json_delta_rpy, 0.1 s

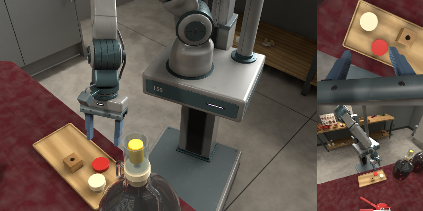R 474 -78 138, 28 4 -96, 16 -99 1, 66. Camera 942 305 754, -68 -33 -65, -43 90 0

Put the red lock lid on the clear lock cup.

{"arm": {"position": {"x": -1.0, "y": -7.0, "z": -21.8}, "rotation": {"roll": 0.2, "pitch": -0.1, "yaw": -1.4}}}
